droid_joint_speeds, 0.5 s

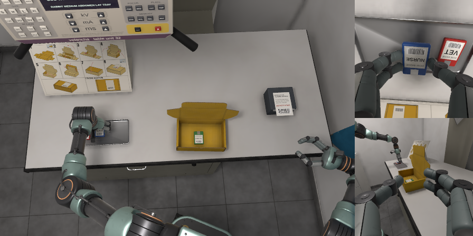R joints 40 16 34 99 -103 -14, 581 -169 1034, 0 100 0, 100 0 -1, 33, tips 0 -26 146, 12 24 147, -12 24 147. L joints -1 57 64 62 -71 -87, 389 646 858, 8 0 -100, -43 90 -3, 39, tips 0 31 145, 12 -26 147, -12 -26 146. Torso joints 811. Base. Camera 115 171 2234, 31 12 -94, 37 -93 1

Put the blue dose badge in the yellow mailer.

[0.00, 0.00, -0.01, 0.00, 0.00, 0.00, 0.74, 0.000, 0.000, 0.000, 0.000, 0.000, 0.000, 0.000, 0.000, 0.000, -0.13, 0.07, 0.57, -0.05, -0.17, 0.48, 0.80, 0.000, 0.000, 0.000, 0.000, 0.000, 0.000, 0.000, 0.000, 0.000, 0.000, 0.000, 0.000, 0.000]
